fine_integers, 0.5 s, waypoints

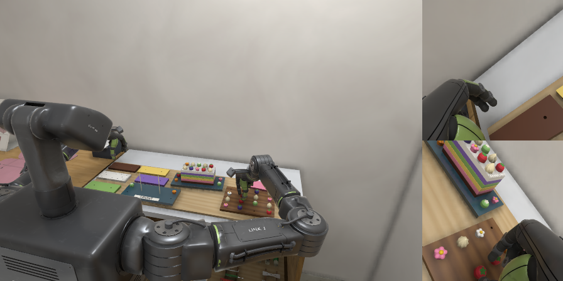R 549 -309 911, 0 1 -100, 86 50 0, 13, tips 15 27 125, 15 66 125, 6 44 74, -10 40 66, -22 39 59. L 686 323 945, 0 0 -100, -100 1 0, 69, tips 15 -5 124, 24 -88 125, 6 -89 125, -10 -40 66, -21 -39 60. Base. Camera -303 -392 1536, 88 22 -42, 24 -97 1
54913,-30938,91073,-15634,-27193,-85,1256,1508,2726,12457,1535,6582,12513,607,4382,7413,-1025,3998,6619,-2160,3908,5943,68563,32291,94460,22070,-22339,-44,6857,1490,-503,12439,2374,-8836,12538,579,-8883,12535,-1006,-4018,6605,-2135,-3884,5972,0,0,0

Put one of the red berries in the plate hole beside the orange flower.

54903,-30876,88845,-15710,-27050,-14,1307,1503,2698,12436,1517,6622,12514,574,4389,7418,-1032,3999,6635,-2130,3910,5945,68562,32271,94468,22069,-22340,-42,6849,1506,-449,12438,2372,-8905,12531,582,-8868,12533,-1018,-4060,6613,-2058,-3881,5972,-2,-8,-4
